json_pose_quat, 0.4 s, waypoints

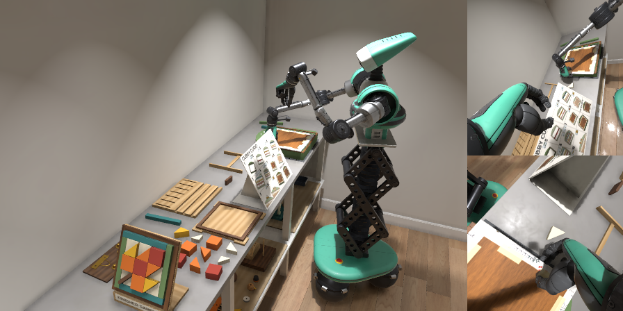R 528 -164 88, -16 -58 -80, 20 77 -60, 31, tips 15 24 124, 24 70 126, 7 70 125, -10 40 66, -22 39 60. L 449 244 486, 0 0 -100, -54 84 0, 18, tips 15 -31 125, 24 -64 125, 7 -64 125, -10 -40 66, -21 -39 59. Base. Camera 360 2106 1089, 17 -88 -43, -98 -19 0
{"right": {"position": [0.528, -0.164, 0.088], "rotation": [0.043, -0.120, -0.941, 0.314], "gripper": 0.031, "thumb": [0.015, 0.024, 0.124], "index": [0.024, 0.070, 0.126], "middle": [0.007, 0.070, 0.125], "ring": [-0.010, 0.040, 0.066], "little": [-0.022, 0.039, 0.060]}, "left": {"position": [0.449, 0.244, 0.486], "rotation": [0.000, -0.279, 0.960, 0.001], "gripper": 0.018, "thumb": [0.015, -0.031, 0.125], "index": [0.024, -0.064, 0.125], "middle": [0.007, -0.064, 0.125], "ring": [-0.010, -0.040, 0.066], "little": [-0.021, -0.039, 0.059]}, "base": [0.000, 0.000, 0.000]}

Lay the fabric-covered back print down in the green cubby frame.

{"right": {"position": [0.526, -0.170, 0.088], "rotation": [0.045, -0.120, -0.940, 0.316], "gripper": 0.030, "index": [0.023, 0.070, 0.126], "middle": [0.007, 0.069, 0.125], "ring": [-0.010, 0.041, 0.065]}, "left": {"position": [0.449, 0.245, 0.486]}}
